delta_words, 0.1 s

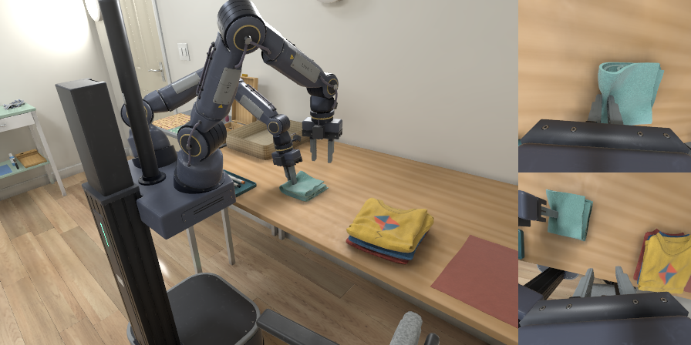R 160 440 972, 0 100 0, 90 0 -44, 40. L 77 617 1165, 17 97 -17, 67 -24 -70, 9. Base. Camera 1423, -4 44 90, 100 8 0

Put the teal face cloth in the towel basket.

R right 0 L right 2 up 11 near 2 tipaway 0 close 5 B500500500
